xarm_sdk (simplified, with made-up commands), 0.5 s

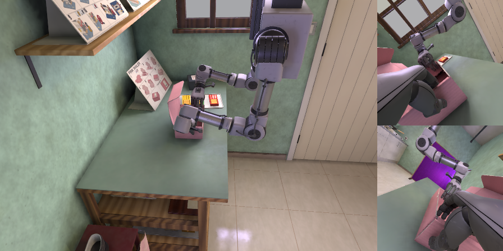R 376 -122 856, -3 35 -94, -8 93 35, 46, tips 15 13 124, 23 73 125, 5 74 126, -11 40 65, -27 38 60. L 366 84 851, 2 -31 -95, -4 95 -31, 4, tips 15 -36 124, 21 -56 126, 5 -55 125, -11 -54 122, -30 -56 109. Base. Camera 86 1116 1653, 23 -78 -58, -97 -26 -4
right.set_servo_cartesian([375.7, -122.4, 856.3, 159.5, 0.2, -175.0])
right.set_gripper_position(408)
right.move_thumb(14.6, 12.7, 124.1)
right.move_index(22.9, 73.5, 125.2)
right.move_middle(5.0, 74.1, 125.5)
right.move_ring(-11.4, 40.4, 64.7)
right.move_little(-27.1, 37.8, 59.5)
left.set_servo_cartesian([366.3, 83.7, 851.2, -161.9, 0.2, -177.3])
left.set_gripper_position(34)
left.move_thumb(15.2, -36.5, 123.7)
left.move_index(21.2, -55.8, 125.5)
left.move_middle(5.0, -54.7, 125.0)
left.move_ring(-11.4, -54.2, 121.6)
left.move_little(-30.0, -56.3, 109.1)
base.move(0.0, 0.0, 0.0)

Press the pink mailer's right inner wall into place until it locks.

right.set_servo_cartesian([375.8, -129.2, 853.4, 163.3, -0.2, -174.7])
right.set_gripper_position(205)
right.move_thumb(15.0, 22.8, 123.5)
right.move_index(22.9, 68.3, 124.3)
right.move_middle(5.0, 68.3, 124.1)
right.move_ring(-11.3, 40.2, 63.8)
right.move_little(-27.1, 37.8, 57.7)
left.set_servo_cartesian([366.1, 83.2, 850.2, -161.8, 0.1, -177.2])
left.set_gripper_position(0)
left.move_thumb(19.2, -68.4, 108.7)
left.move_index(19.2, -35.0, 115.7)
left.move_middle(5.0, -44.8, 120.2)
left.move_ring(-11.4, -49.2, 119.6)
left.move_little(-31.0, -54.2, 108.2)
base.move(-0.1, 0.0, 0.0)
